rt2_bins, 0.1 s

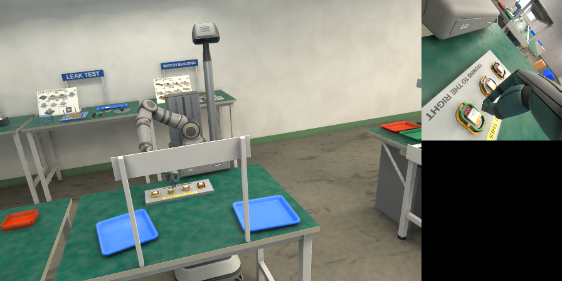R 319 -152 47, 0 0 -100, 1 100 0, 0, tips 12 35 104, 14 42 105, 6 38 53. Base. Camera 1732 -243 777, -92 19 -34, 24 97 -9

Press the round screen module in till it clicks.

0 128 139 127 128 128 128 255 128 128 128 128 128 128 128 128 128 128 128 128
